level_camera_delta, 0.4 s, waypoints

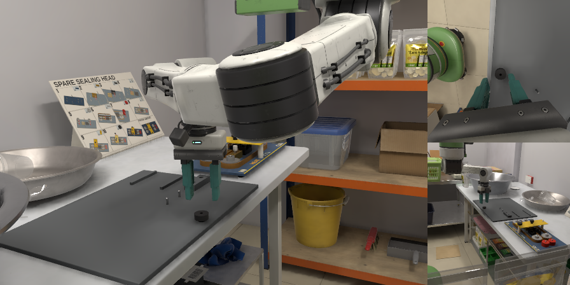R -33 277 756, 0 100 0, -98 0 20, 42. Base. Camera 348, -1 23 97, 100 4 0

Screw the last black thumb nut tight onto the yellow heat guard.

R496542502500501500500 B500500500
